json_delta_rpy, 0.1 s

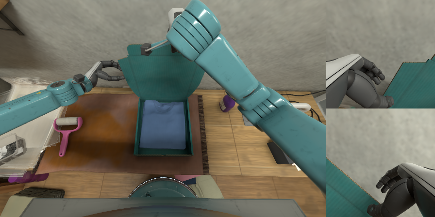R 660 -33 441, 37 0 -93, 93 0 37, 40, tips 15 19 124, 21 74 125, 4 75 125. L 660 184 290, 23 -88 -42, -97 -26 0, 40, tips 15 -20 125, 21 -74 125, 4 -74 125. Base. Head 0 65. Camera 285 0 725, 42 0 -91, 0 -100 0

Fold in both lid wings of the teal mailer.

{"right": {"position": {"x": -0.4, "y": 0.0, "z": -6.1}}, "left": {"position": {"x": 0.3, "y": -7.1, "z": -0.1}}}
